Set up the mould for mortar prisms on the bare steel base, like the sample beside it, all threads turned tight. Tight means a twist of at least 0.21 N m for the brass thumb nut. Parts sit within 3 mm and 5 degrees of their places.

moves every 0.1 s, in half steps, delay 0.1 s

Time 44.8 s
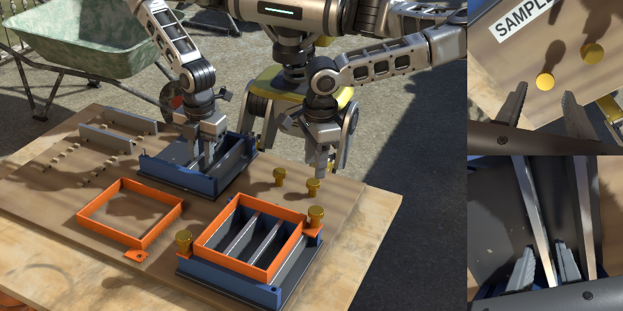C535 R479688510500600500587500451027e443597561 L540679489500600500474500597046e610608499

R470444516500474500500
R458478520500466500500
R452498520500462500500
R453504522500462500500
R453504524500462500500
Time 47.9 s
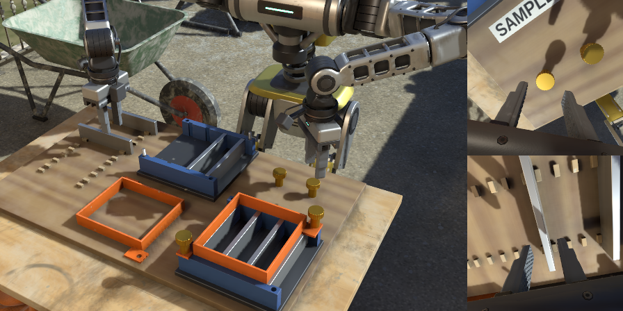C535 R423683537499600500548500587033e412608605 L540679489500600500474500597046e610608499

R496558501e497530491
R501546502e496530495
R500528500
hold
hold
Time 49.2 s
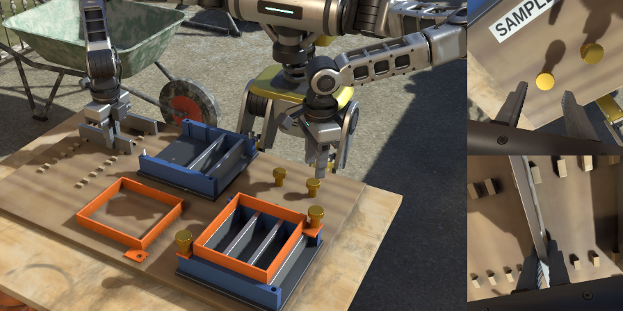C535 R423695537499600500549500587010e411614604 L540679489500600500474500597046e610608499

R511444494500510500500
R524440489501522502500
R532454484501530502500
R536472482501534502500
R537482484501538502500
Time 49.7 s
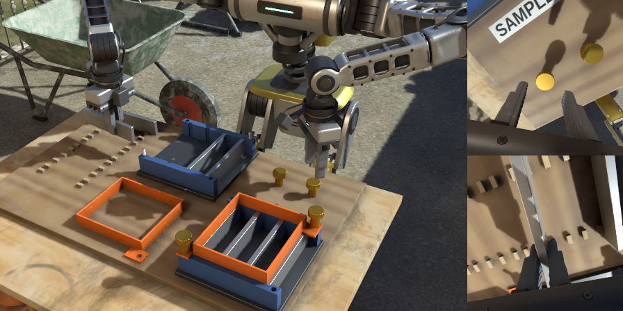C535 R427683535499600500560500580010e411610603 L540679489500600500474500597046e610608499

R539482483501538502500
R539482483500536500500e513480472
R539482483500536500500
R537482484501538502500
R537482484503538501500
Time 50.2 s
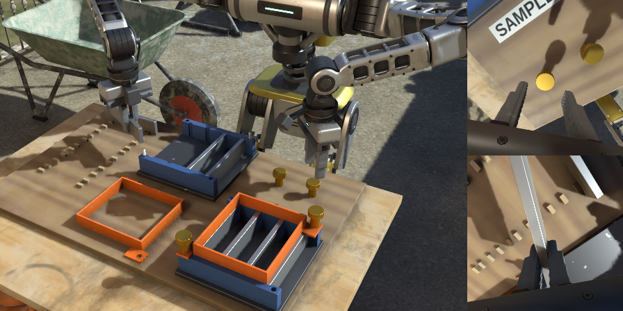C535 R437679531499600501584500554010e414606596 L540679489500600500474500597046e610608499

R538482482502536499500
R538482482500536500500
R539482483501538502500
R539482483503538501500
R537482484502536499500
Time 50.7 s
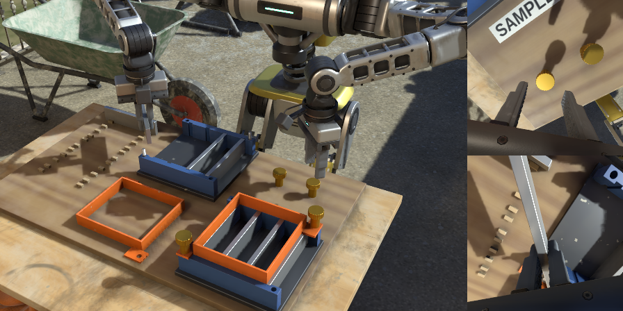C535 R448675526499600502598500521010e418602588 L540679489500600500474500597046e610608499

R537482484500536500500e521480475
R539482483500538500500e523480475
R539482483502538499500e523482475
R539482483502536499500
R539482483500536500500
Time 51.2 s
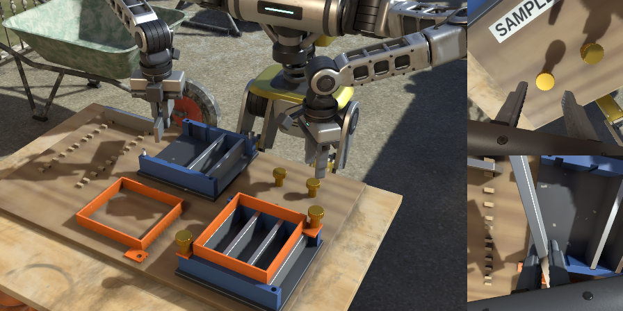C535 R458671521501600503599500486010e424598581 L540679489500600500474500597046e610608499

R539486483500538500500
R535496485502536499500
R527522488502526499500
R519546493502516499500
R509552497502508499500
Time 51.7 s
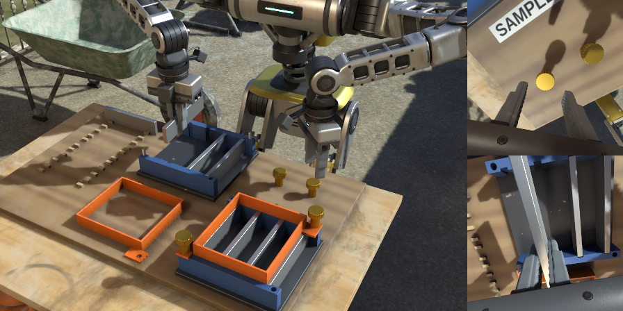C535 R467671517501600503589500455010e429596574 L540679489500600500474500597046e610608499

R502544499
R501524502500500500500
hold
hold
hold
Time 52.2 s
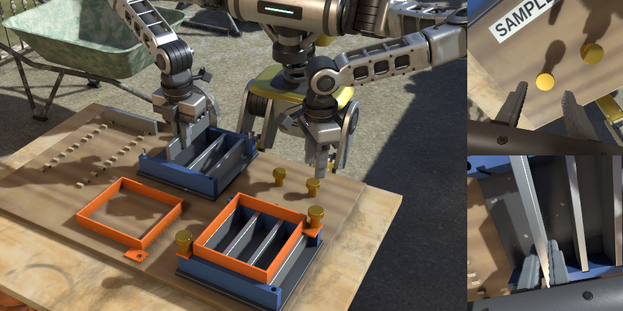C535 R468681516501600503588500452010e430601571 L540679489500600500474500597046e610608499

R500504500
R500510500502500499500
R500508500
R499500498
R499500498
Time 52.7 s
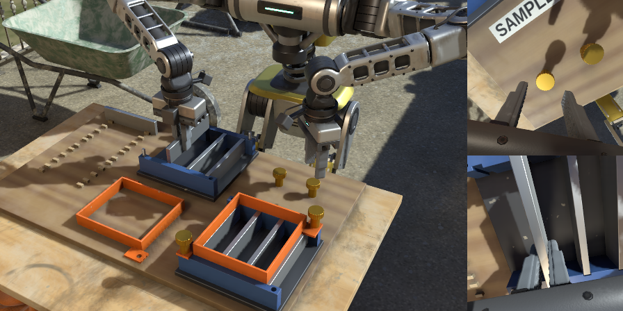C535 R468682516502600504588500452010e430602570 L540679489500600500474500597046e610608499

R500504500498500501500
R501514502496500501500
R501524502496500501500
R501530502
R501532502e504510492
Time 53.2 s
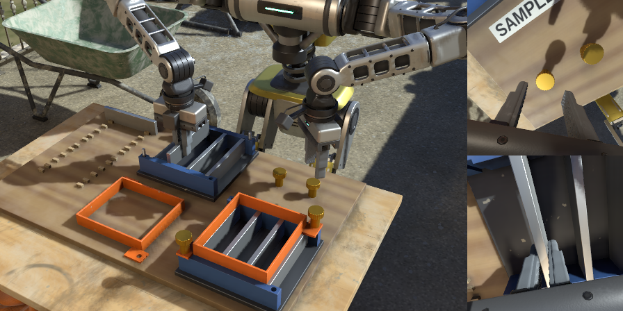C535 R468687516500600501588500452010e430603570 L540679489500600500474500597046e610608499

R500524500
R500514500
hold
hold
R500502500500500500517
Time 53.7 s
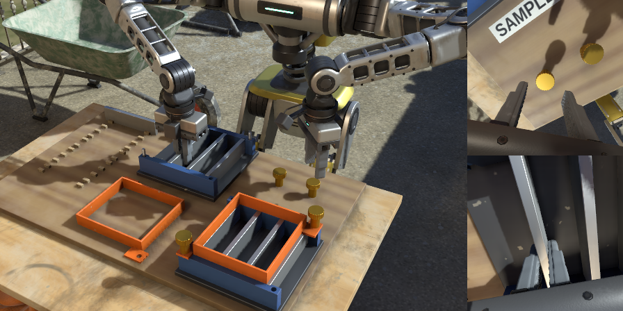C535 R468692516500600501588500452010e430605568 L540679489500600500474500597046e610608499

hold
hold
R501500502
hold
hold
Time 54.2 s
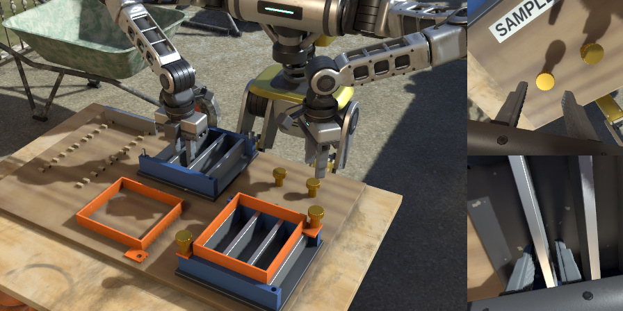C535 R468692516500600501588500452027e430605568 L540679489500600500474500597046e610608499

hold
R500480500
R498458501
R494434507500492500500
R488422515500484500500
R482444526500474500500
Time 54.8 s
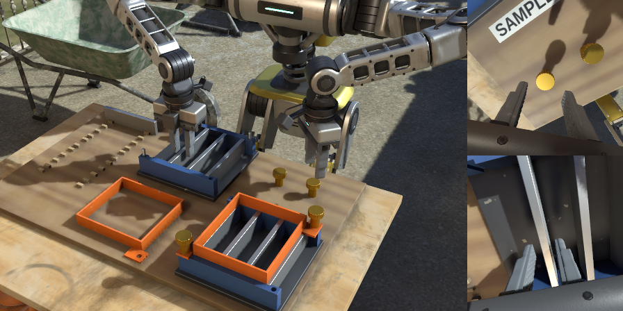C535 R468684517500600501589500454027e429601571 L540679489500600500474500597046e610608499

R476478532500466500500
R472498534500462500500
R473502536500462500500
R473502536500462500500
R473502536500462500503e480500537
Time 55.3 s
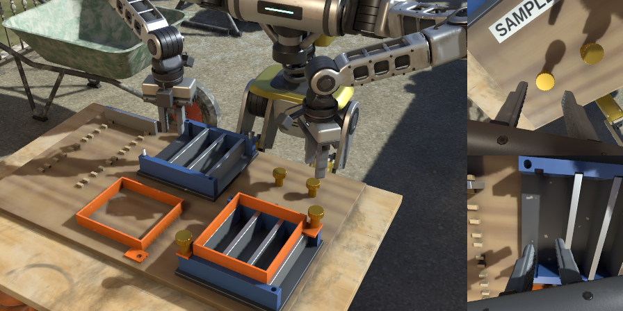C535 R462677525500600500599500483027e423599582 L540679489500600500474500597046e610608499

R473502536501462502500
R474502533501462502500
R474504533500462500500
R473504536500462500500
R473502536500462500500
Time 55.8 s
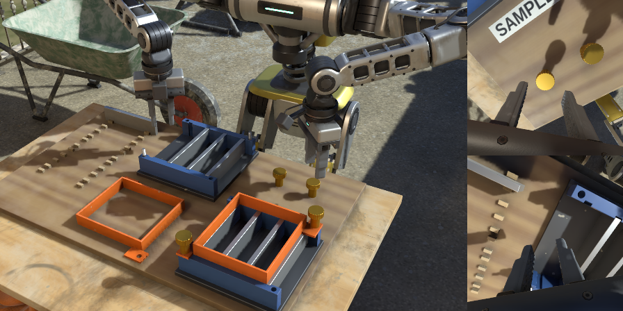C535 R454677535500600500598500519030e417601593 L540679489500600500474500597046e610608499

R473502536502462499500
R473502536502462499500
R473502536500462500500
R475502535500462500500
R474504533500462500503
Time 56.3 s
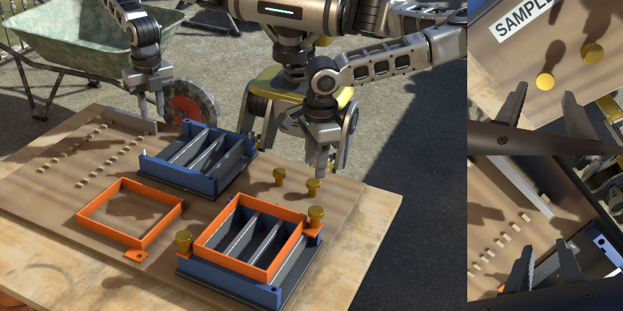C535 R447678545500600500585500553030e412604605 L540679489500600500474500597046e610608499

R472504534500462500500e493510545
R473502536500464500500
R475502535500464500500
R476502532500466500500
R481502524500472500500e497524533
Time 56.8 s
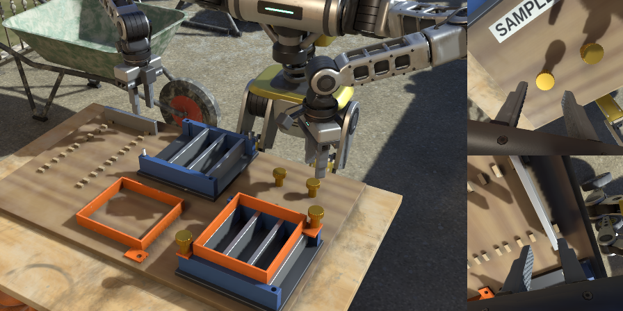C535 R440679554500600500562500579033e410608619 L540679489500600500474500597046e610608499

R487502516501480502500e496522525
R493502509
hold
R500498500500500500500
hold
R498502501
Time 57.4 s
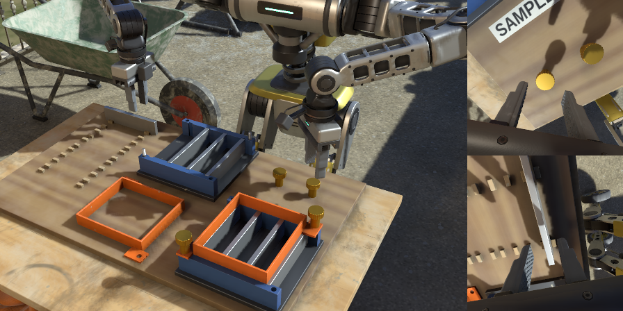C535 R437679558500600500549500587033e410612624 L540679489500600500474500597046e610608499

R494518502
R489536504
R491552505
R495560504
R498552501
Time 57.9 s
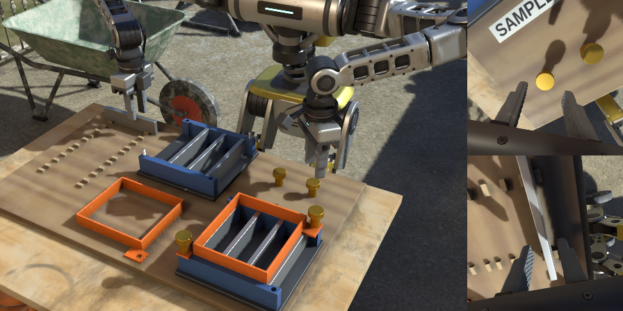C535 R435688559500600500549500587033e410615625 L540679489500600500474500597046e610608499

R499536498e497518493
R500518500
hold
R500500500
R500500500500500500467
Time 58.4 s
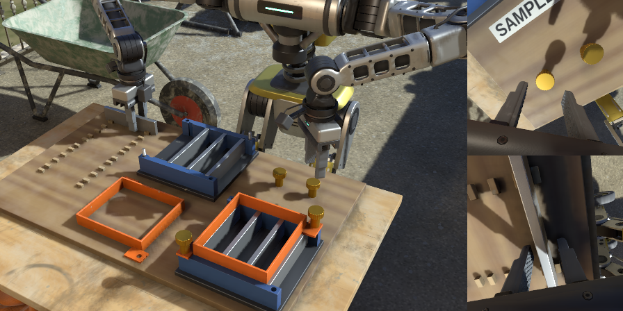C535 R435694559500600500549500587033e409618623 L540679489500600500474500597046e610608499

hold
hold
hold
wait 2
R500482500
R502462499500498500500
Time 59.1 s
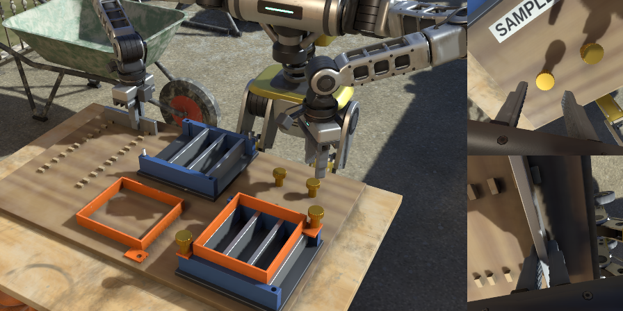C535 R435694559500600500549500587010e409618623 L540679489500600500474500597046e610608499

R506448493500490500500
R513442489501480502500
R519456482501472502500
R522476479501466502500
R522488479501464502500
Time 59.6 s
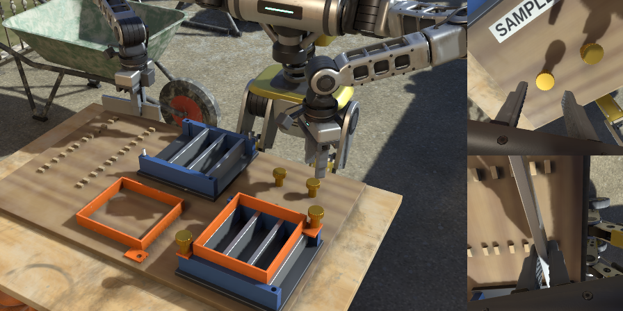C535 R438683556500600500534500594010e409615622 L540679489500600500474500597046e610608499

R522488479500464500500
R522486479500464500500e503482469
R522486479501464502500
R525486480499464503500
R525486480499464503500
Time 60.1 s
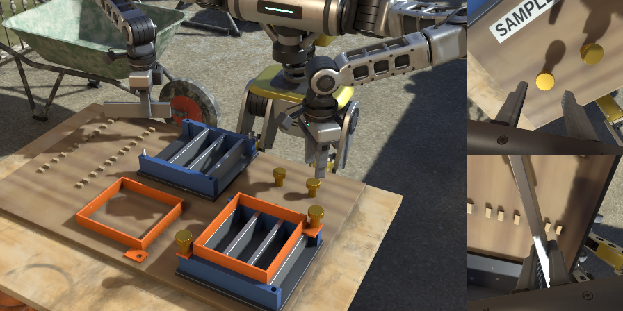C535 R444680551499600500500500600010e410612613 L540679489500600500474500597046e610608499

R523488481501464502500
R522486479501464502500
R522486479499464503500
R522486479498464501500
R522486479500466500500e510484471
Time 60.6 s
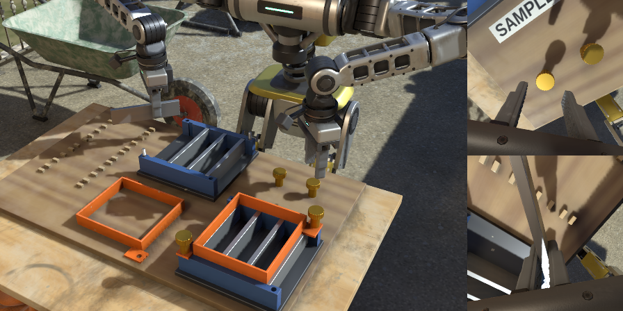C535 R450677545498600499466500594010e411609605 L540679489500600500474500597046e610608499

R522488479501466502500
R524486478499464503500
R524486478498464501500
R523486481498464501500
R522486479498464501500
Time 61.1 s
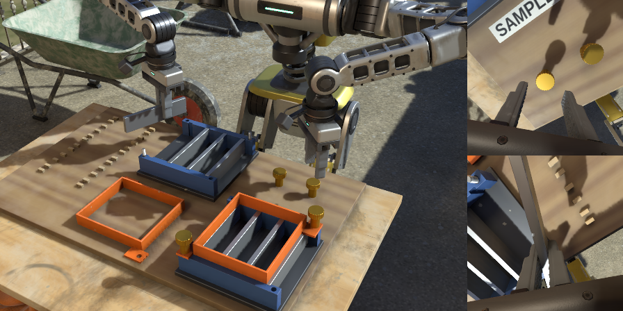C535 R457675539498600499436500577010e414607597 L540679489500600500474500597046e610608499

R522486479499464503500
R523490481499466503500
R521504482498468501500
R517520483498472501500
R511530489500484500500
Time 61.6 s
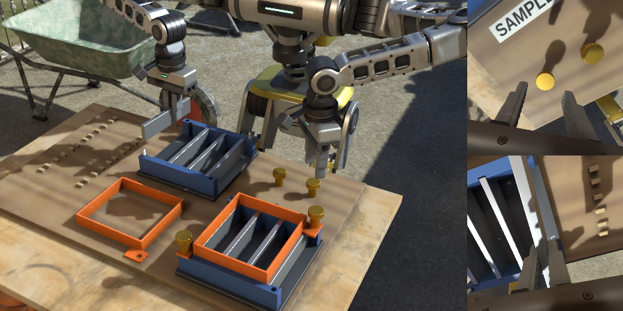C535 R462674534498600497415500553010e416606590 L540679489500600500474500597046e610608499

R506534498e501510491
R500522500e499504498
R498504501498500501500
R500496500
hold
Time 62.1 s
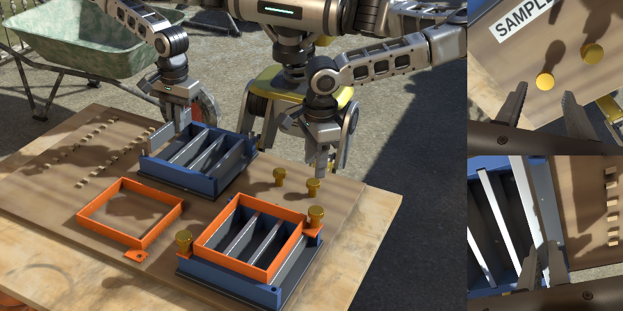C535 R463680533499600497413500549010e417609587 L540679489500600500474500597046e610608499

hold
R501504502498500501500
R501510502
R501508502
R501502502
R501500502502500499500
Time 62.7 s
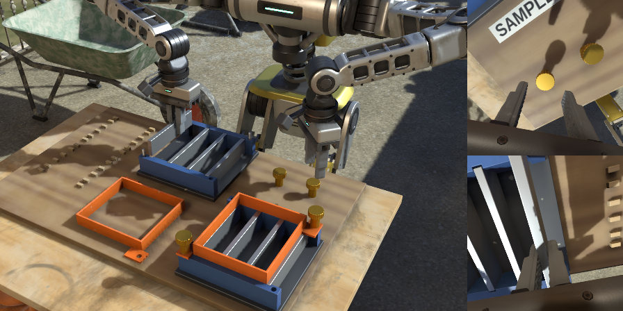C535 R463682533498600497413500549010e417610587 L540679489500600500474500597046e610608499

R500504500504500499500
R499514498
R499524498502500499500
R500530500
R500530500
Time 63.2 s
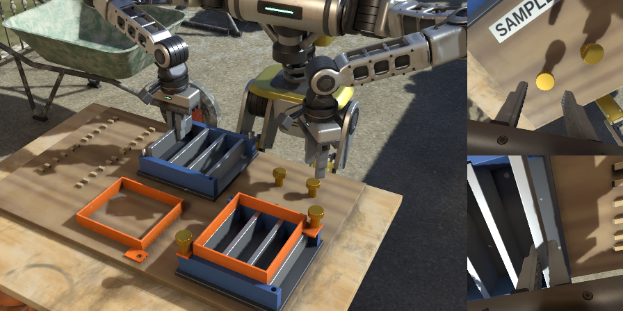C535 R463687533500600500413500549010e417612585 L540679489500600500474500597046e610608499

R500524500
R500514500
R500506500
hold
hold
R500502500500500500517
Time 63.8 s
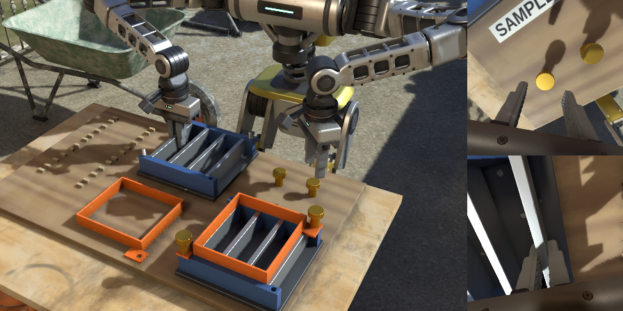C535 R463692533500600500413500549010e417615584 L540679489500600500474500597046e610608499

hold
hold
hold
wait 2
R500484500
R499464498
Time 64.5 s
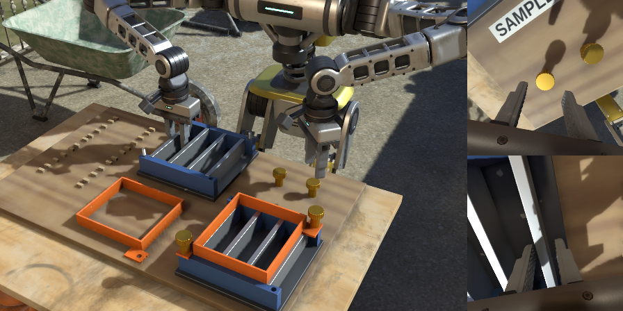C535 R463692533500600500413500549027e417615584 L540679489500600500474500597046e610608499

R496440495e502464510
R491426486
R476430464
R460448444
R449478432
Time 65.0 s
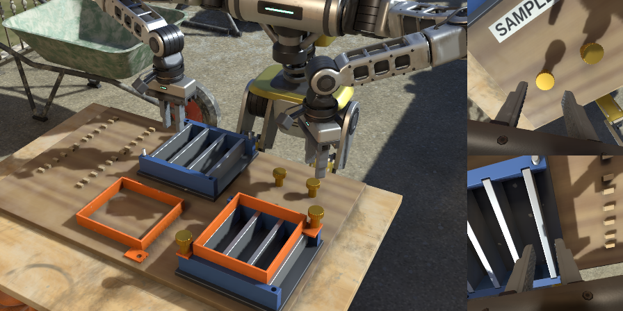C535 R461677529500600500413500549027e418608586 L540679489500600500474500597046e610608499

R444502425
R444514423
R444518423
R443518421
R443518421498502501500
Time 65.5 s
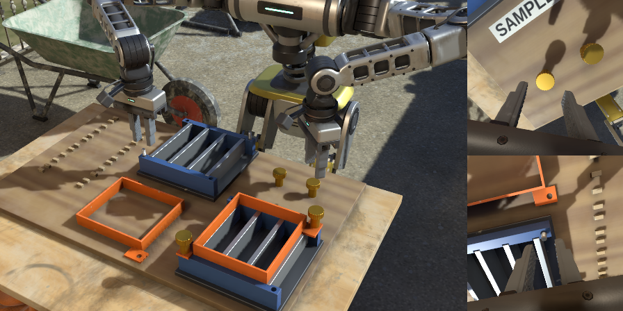C535 R446676510500600500413500549027e422611577 L540679489500600500474500597046e610608499

R444518425
R449518432
R461514446
R473510463
R486506480
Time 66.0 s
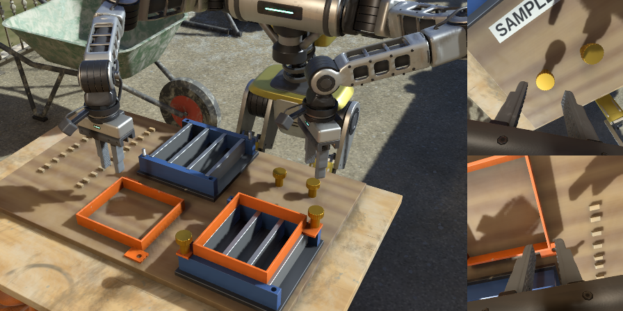C535 R432680491501600500413501549027e433618563 L540679489500600500474500597046e610608499

R495504493501500502500
hold
hold
R500516500 L500514500
R500536500 L500530500
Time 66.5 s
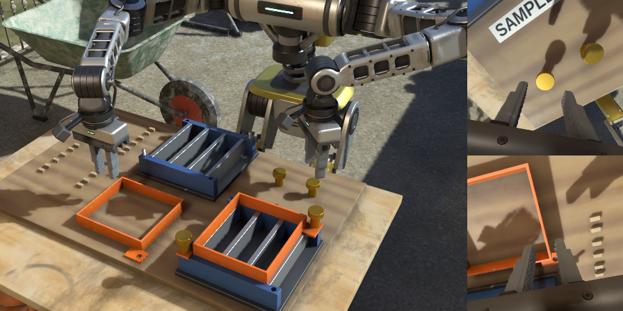C535 R430681489500600500413500549027e436620560 L540679489500600500474500597046e610608499

R500554500 L500544500e493512494
R500560500 L500548500e489510493
R500550500 L500542500
R500534500 L500530500
R500516500 L500514500
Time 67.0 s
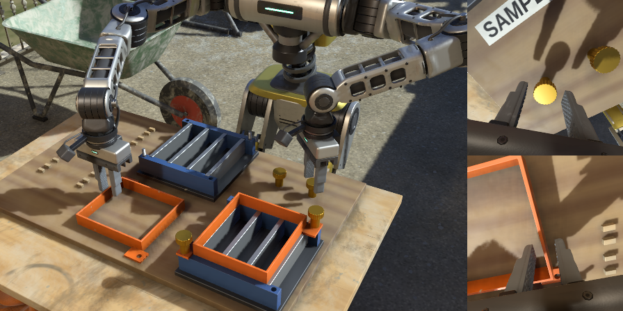C535 R430694489500600500413500549027e437626559 L540690489500600500474500597046e608611497

R500506500
L500500500
R500500500500500500473 L500500500500500500460
L500500500500500500460
L500500500500500500469
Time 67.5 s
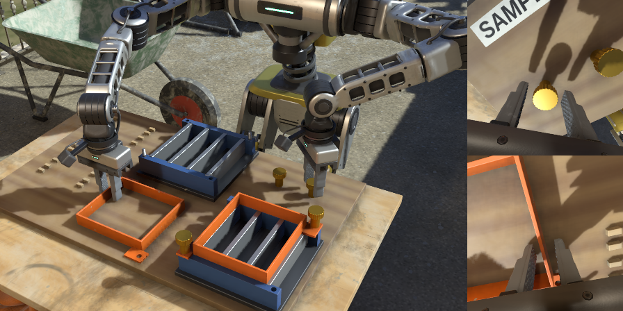C535 R430696489500600500413500549012e437627559 L540691489500600500474500597031e607612497

hold
hold
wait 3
R500480500 L500480500
R502458499 L499460498500498500500
R506426500497504499500 L504448492500488500500
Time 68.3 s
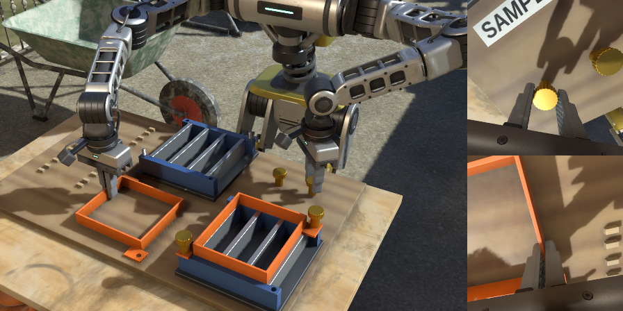C535 R430694489499600502413498549004e437627559 L540689489500600500474500596029e608611497

R513404506497508497500e482444515 L509452484500476500500
R525408516497518497500e476440526 L510468475500468500500
R540430528497528497500e469452533 L511486472500462500500
R549460533497534497500e470464535 L511496472500462500500
R551480534497536497500e475474531 L511496472500462500500
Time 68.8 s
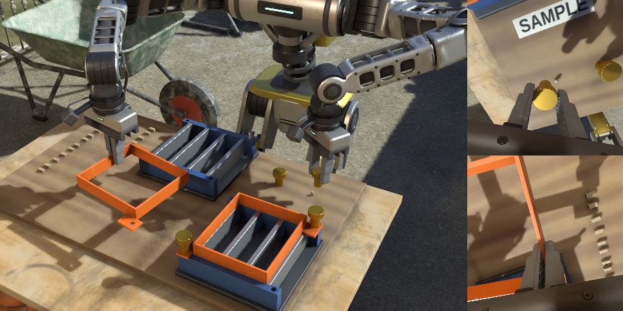C535 R437674493499600501422498563004e433614564 L542680483500600500449500586029e610608499

R552494536497536497500e478480527 L512496470498462501500
R552496536497536499500 L512494470498462501500
R552496536497536499500 L513494472500462500500
R552496536497534497500 L511494472500462500500
R551496534497536497500 L511496472500462500500
